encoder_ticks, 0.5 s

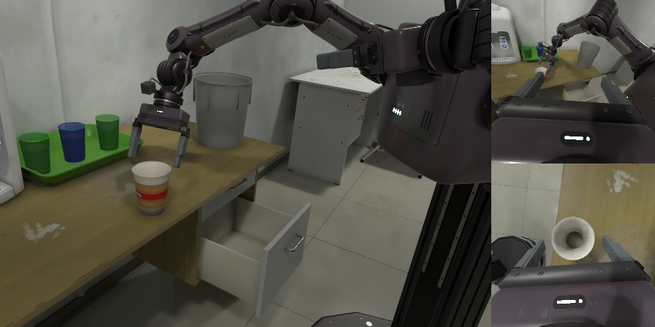R joints 116 -11 137 76 70 9 -27, 624 -233 876, 26 40 -88, 84 -54 0, 110. L joints 19 63 26 142 -58 35 -74, 347 103 1172, 25 -94 -25, -95 -28 13, 110. Torso joints 631. Camera 651 603 1231, -27 -88 -40, -96 25 8
3367,1928,3605,2917,2839,2155,1736,110,2265,2770,2346,3662,1393,2441,1208,110,631

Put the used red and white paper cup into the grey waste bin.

3303,1920,3625,2867,2799,2131,1746,110,2264,2769,2348,3662,1392,2441,1209,110,631
